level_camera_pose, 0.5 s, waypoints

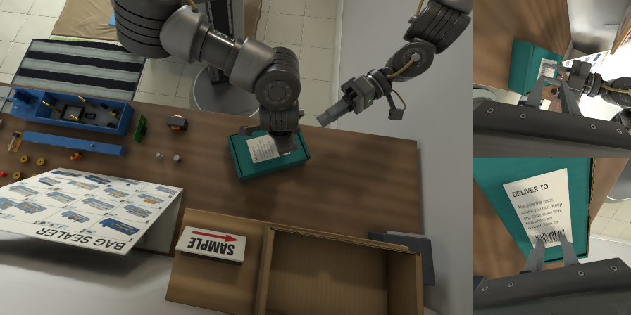R 114 598 206, 20 98 5, -28 1 96, 30. L 212 522 238, -76 48 -43, -48 -87 -14, 30. Base. Camera 1456, -3 97 26, 100 3 0
R528649301520598505472501596030 L553630309424548457452413486030 B500500500

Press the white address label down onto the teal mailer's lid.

R513632305519598506471500596064 L553625317424549457452413486064
